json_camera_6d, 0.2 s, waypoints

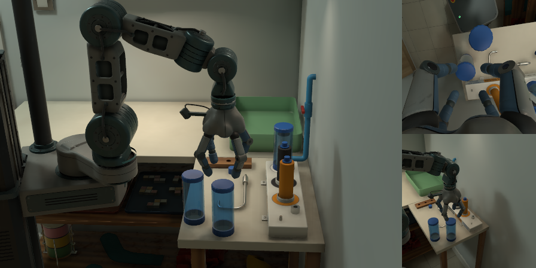R 59 77 1373, 3 91 40, 85 -24 47, 75, tips 0 -47 158, 47 0 158, 0 47 157, -47 0 157. Base. Camera 812, -3 -92 -40
{"arm": {"position": [0.059, 0.077, 1.373], "rotation": [-0.529, -0.327, 0.783, 0.848, -0.240, 0.472], "gripper": 0.075, "thumb": [0.000, -0.047, 0.158], "index": [0.047, 0.000, 0.158], "middle": [0.000, 0.047, 0.157], "ring": [-0.047, 0.000, 0.157]}, "base": [0.000, 0.000, 0.000]}

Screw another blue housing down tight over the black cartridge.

{"arm": {"position": [0.053, 0.097, 1.372], "rotation": [-0.572, -0.313, 0.758, 0.820, -0.246, 0.518], "gripper": 0.075, "thumb": [0.000, -0.047, 0.158], "index": [0.047, 0.000, 0.158], "middle": [0.000, 0.047, 0.157], "ring": [-0.047, 0.000, 0.157]}, "base": [0.000, 0.000, 0.000]}
